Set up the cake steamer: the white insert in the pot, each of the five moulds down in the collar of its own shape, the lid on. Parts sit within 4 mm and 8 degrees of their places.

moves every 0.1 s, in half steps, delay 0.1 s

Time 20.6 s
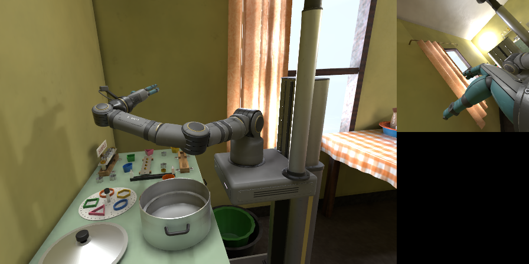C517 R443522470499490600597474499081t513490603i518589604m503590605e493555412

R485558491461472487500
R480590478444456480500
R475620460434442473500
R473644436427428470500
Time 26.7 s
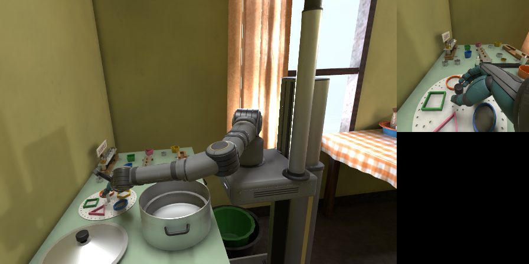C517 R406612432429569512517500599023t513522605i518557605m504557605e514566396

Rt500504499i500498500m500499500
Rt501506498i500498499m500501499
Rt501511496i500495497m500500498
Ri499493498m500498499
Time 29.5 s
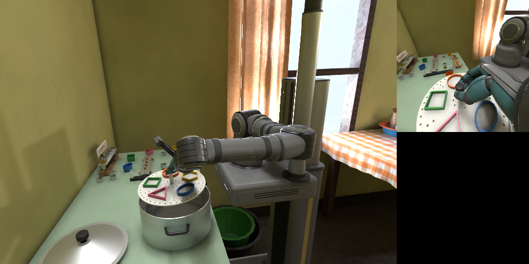C517 R476578399436569535548500588013t512528603i518554605m503553604e565554392

R510510495
R502504500
hold
hold
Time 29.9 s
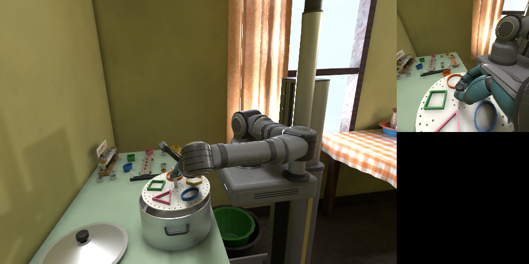C517 R477579398437569535548500588013t512528603i518554605m503554604e566555392

hold
hold
hold
hold
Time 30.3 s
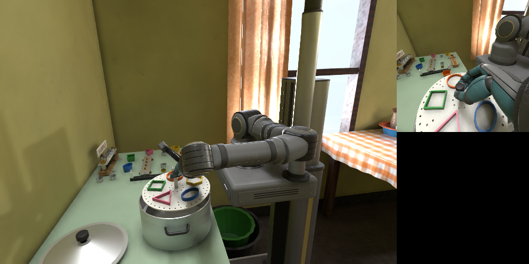C517 R477579398437569535548500588013t512528603i518554605m503553604e566555392

hold
hold
R494506500492502497500t502510497i499492498m501497499
R490516499486504495500
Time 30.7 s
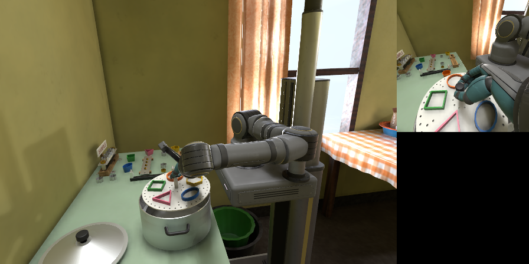C517 R477580398437570535549500587013t512528603i518554605m503554604e566555392

R488524501486504495500
R490532501490502497500
R496542502496500502500
R500552500500500506500
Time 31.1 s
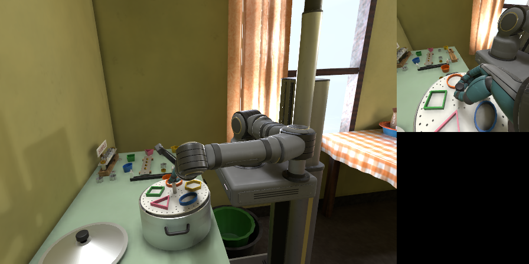C517 R476585398439573531550505586013t512528603i517554605m504553604e564554391

R504554500505500510500
R504554500505500508500
R502544500
R500534502
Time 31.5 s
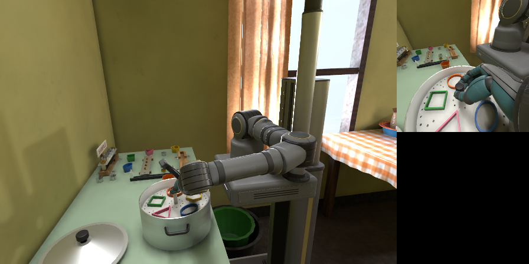C517 R476595397436569533550506586013t512528603i517554605m504553604e566560392

R498520502
R500510502500500500500
hold
hold
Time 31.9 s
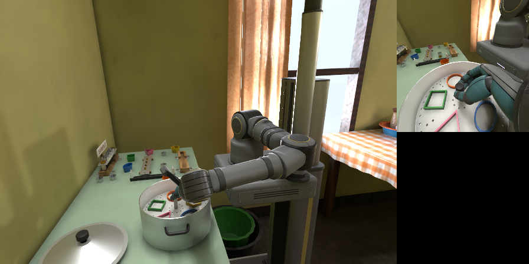C517 R476597397435569533550506587013t513528603i517554605m504553604e566561392

hold
R498502502t502508498i500494498
Rt501503500i500498500m500499500
Rt500499500i500501500m500501500
Ri500501500m500502500
Rt499498500i500502500m500503500
Rt500498500i500502500m500503500
Rt500493500i500506500m500506500
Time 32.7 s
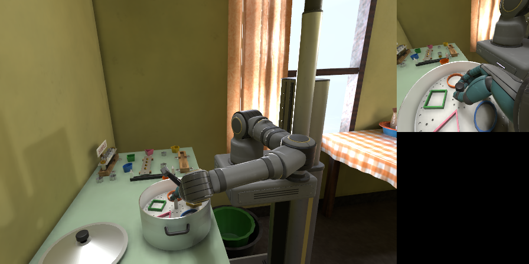C517 R477598397435569533550506587018t513525604i518556605m504556604e566561392

Rt500491500i500506500m500506501
Ri500505500m500505501
Rt500495500i500503500
Rm500502500
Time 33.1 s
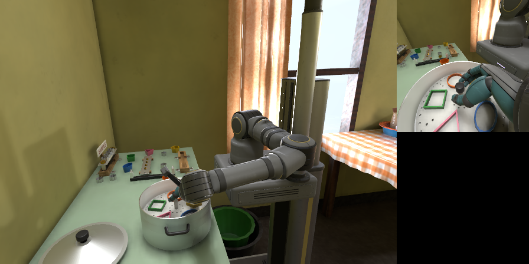C517 R477598397435569533550506586032t513517604i518562605m504562605e566561392

hold
R498496500
R504484498
R508470497
R508460505500498500500
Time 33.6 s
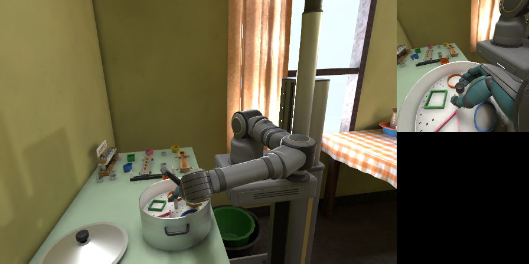C517 R477596397435569533550506586035t512515604i518563605m504563605e566560392

R500460522500496498500
R482466554498490496500e514488505
R463474585498488494500e510488503
R449484610497484492500e500488500
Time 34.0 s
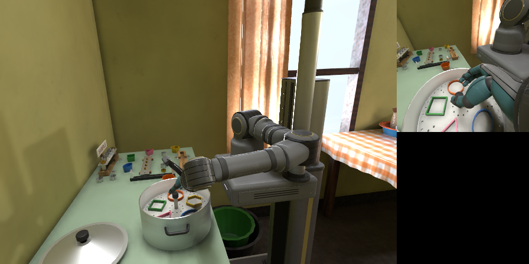C517 R476590402435570530547506588035t512515604i518563605m504563605e568558393

R441492621497482492500e488484495
R440498625499480492500
R438500625499478492500
R438504623499476490500
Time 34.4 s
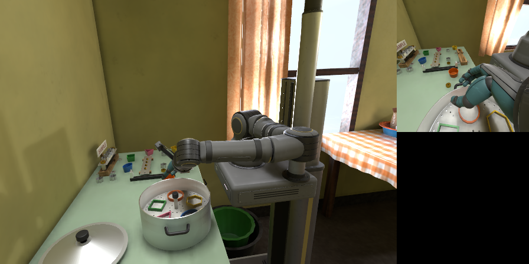C517 R466589423436574522537505593035t513515604i518563605m504563605e565554391

R436504626499476490500
R436506626499476490500
R434508626499476490500
R434508624499476490500
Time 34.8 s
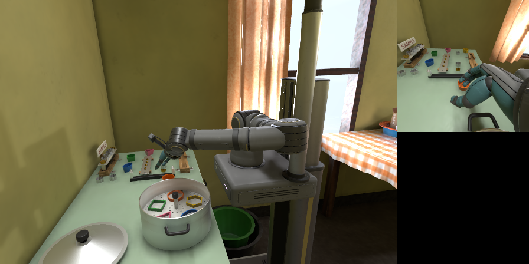C517 R455590444439578512524504597035t513515604i518563605m504563605e551544389

R434508626499476490500
R434510626501474490500
R434512626501474490500
R434512624501476490500
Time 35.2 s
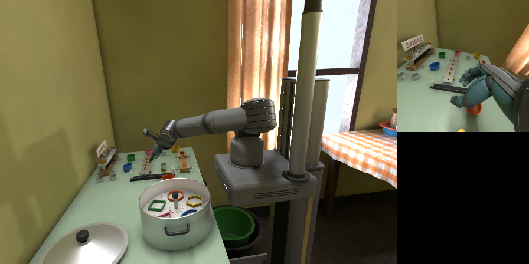C517 R444592465444583503509503600035t513515604i518563605m504563605e528527397

R434510624501476490500
R432508624501476490500
R432508622501476492500
R430508622503476492500
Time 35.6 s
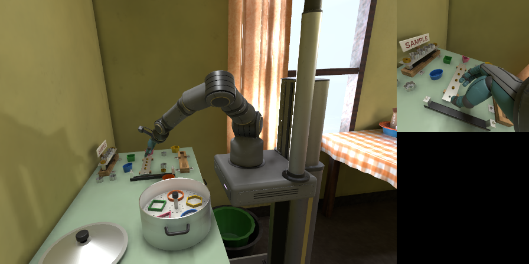C517 R432594486450587496495502600035t513515604i518563605m504563605e507513420

R430510622504478494500
R430510622504480494500
R430512622502480494500
R429516620502482494500
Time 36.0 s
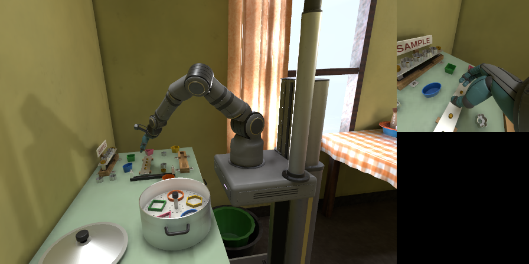C517 R420597507456589491482500598035t513515604i518563605m504563605e495513444

R429522618502484496500
R429528612
R432534602
R446538573
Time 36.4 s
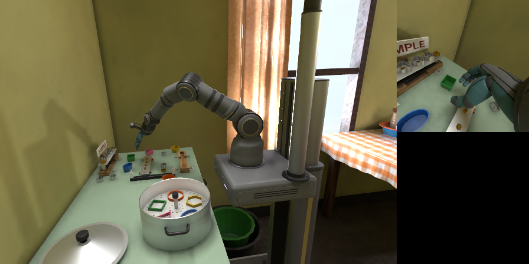C517 R408601527460591489473500596035t513515604i518563605m504563605e487525463

R461536541
R477524518
R489512507
hold
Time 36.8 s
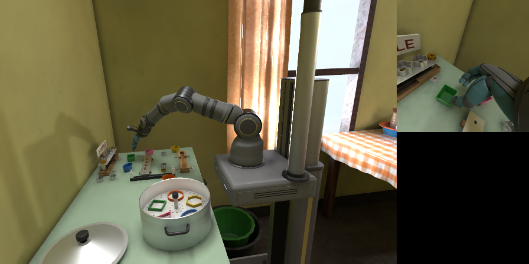C517 R402607535460591488473500596035t513515604i518563605m504563605e484534468

hold
R498500500
hold
hold
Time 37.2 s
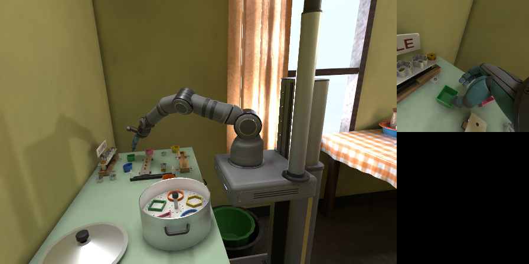C517 R401607535459591489473500596035t513515604i518563605m504563605e484534468

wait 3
R502498500
R502498498
hold
hold
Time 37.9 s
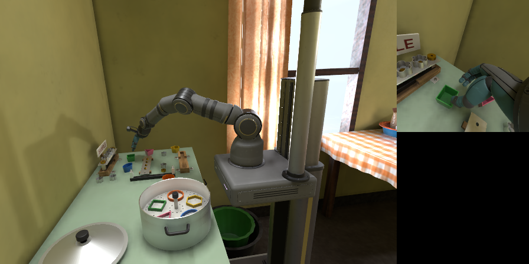C517 R401607535459591489473500596035t513515604i518563605m504563605e484534468

hold
R496514498t500497500i500503500m500503500
R492530495500498500500t500491500i500509500m500509500
R487542493t500489500i500510500m500511500
R483546491500498500500
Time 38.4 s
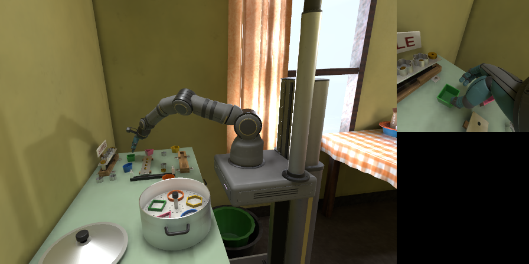C517 R401610534459591488473500596046t512510604i518569605m504569605e483537468

R483540493
R485534493m500501500
R492520497i500501500
R496510498
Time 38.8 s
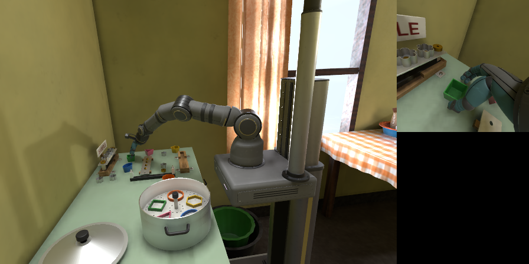C517 R398617533460591488472500596058t512504604i518574605m504575605e481543469

hold
hold
R500500500
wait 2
R500500500t500508500i500494500m500494500
Rt500513500i500488500m500489500
